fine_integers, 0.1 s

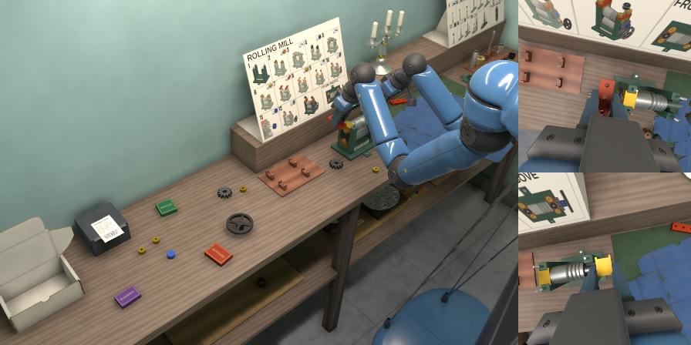R 603 -109 166, 47 0 -88, 0 -100 0, 26. L 612 91 172, 33 -1 -94, -1 -100 1, 23. Base. Camera -320 1221 1224, 57 -48 -67, -64 -77 1
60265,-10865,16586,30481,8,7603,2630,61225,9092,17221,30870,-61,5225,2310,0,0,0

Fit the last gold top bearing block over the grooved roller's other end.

59929,-8486,16849,30496,22,7620,0,61193,9081,17287,30864,-61,5239,30,-3,7,-2
